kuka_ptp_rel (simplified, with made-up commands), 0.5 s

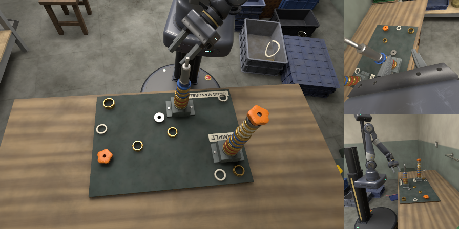R joints -31 10 133 -73 52 -46, 359 -15 198, 53 -56 -64, -72 -69 -1, 54. Torso joints 510. Base. Camera 820 32 674, -47 -5 -88, -18 98 4

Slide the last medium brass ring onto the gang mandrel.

PTP_REL {A1 26.49, A2 9.94, A3 -1.05, A4 -22.84, A5 -9.60, A6 10.87}
